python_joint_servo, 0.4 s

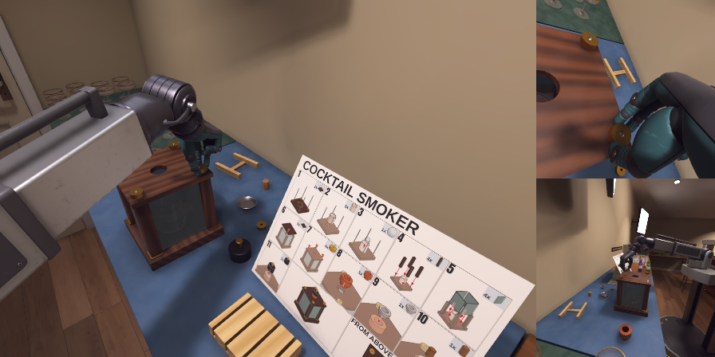R joints -13 97 152 11 -61 -18, 749 214 1078, 0 -1 -100, 87 49 0, 20, tips 14 29 122, 24 64 122, 6 64 122, -8 28 68, -17 30 59. Torso joints 706. Base. Camera 366 -294 1457, 65 52 -56, 61 -79 -2
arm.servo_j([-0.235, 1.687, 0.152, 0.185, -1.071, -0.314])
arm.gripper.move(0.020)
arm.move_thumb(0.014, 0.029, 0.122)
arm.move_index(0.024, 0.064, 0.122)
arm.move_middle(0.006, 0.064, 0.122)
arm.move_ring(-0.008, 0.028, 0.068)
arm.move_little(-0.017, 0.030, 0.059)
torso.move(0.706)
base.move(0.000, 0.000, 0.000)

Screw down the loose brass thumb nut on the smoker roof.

arm.servo_j([-0.310, 1.689, 0.145, -0.161, -1.062, 0.274])
arm.gripper.move(0.006)
arm.move_thumb(0.017, 0.046, 0.116)
arm.move_index(0.023, 0.056, 0.121)
arm.move_middle(0.005, 0.058, 0.120)
arm.move_ring(-0.008, 0.028, 0.063)
arm.move_little(-0.016, 0.031, 0.057)
